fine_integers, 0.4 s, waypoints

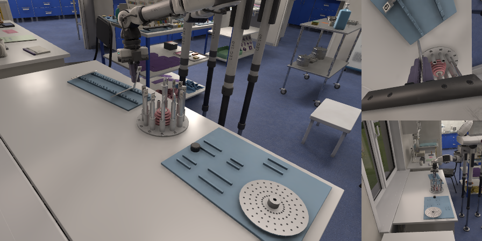R 583 4 136, 5 19 -98, -97 24 0, 7. Base. Camera 1138 751 529, -64 -56 -53, -69 72 7
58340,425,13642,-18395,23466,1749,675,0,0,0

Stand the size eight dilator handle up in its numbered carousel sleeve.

54009,7459,15083,-20841,17075,6294,0,4,-2,0
